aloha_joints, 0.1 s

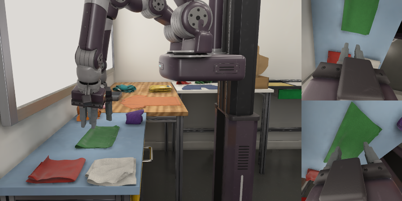R joints -27 53 17 98 0 13 74, 395 -16 861, -1 -1 -100, -73 -68 1, 70. L joints 13 22 54 93 -112 -19 10, 390 194 907, 12 -28 -95, -99 0 -13, 22. Torso joints 804. Base. Camera 183 993 1136, 0 -98 -19, -100 0 -1
[0.219, 0.387, 0.938, 1.626, -1.948, -0.330, 0.167, 0.23, -0.477, 0.930, 0.298, 1.706, 0.000, 0.220, 1.295, 0.75, 0.804, 0.000, 0.000, 0.000]

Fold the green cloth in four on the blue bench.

[0.219, 0.387, 0.937, 1.626, -1.948, -0.331, 0.168, 0.23, -0.525, 1.008, 0.293, 1.631, 0.004, 0.218, 1.318, 0.75, 0.804, 0.000, 0.000, 0.000]
